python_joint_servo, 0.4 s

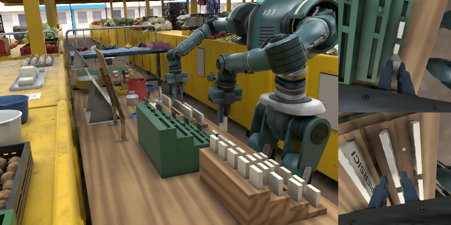R joints 73 93 -101 112 -90 61 -73, 309 -422 118, -1 17 -99, -100 0 1, 25. L joints 79 38 -103 128 -109 71 2, 308 75 146, 0 -16 -99, -100 0 0, 11. Torso joints 487. Base. Camera 822 1102 516, -28 -92 -29, -95 30 -5
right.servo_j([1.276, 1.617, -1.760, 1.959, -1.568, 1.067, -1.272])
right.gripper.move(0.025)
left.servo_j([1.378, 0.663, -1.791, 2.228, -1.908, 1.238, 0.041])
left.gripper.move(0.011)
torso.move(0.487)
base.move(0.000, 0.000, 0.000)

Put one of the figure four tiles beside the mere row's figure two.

right.servo_j([1.276, 1.618, -1.760, 1.959, -1.566, 1.068, -1.273])
left.servo_j([1.343, 0.333, -1.751, 2.045, -1.913, 1.283, 0.187])
left.gripper.move(0.000)
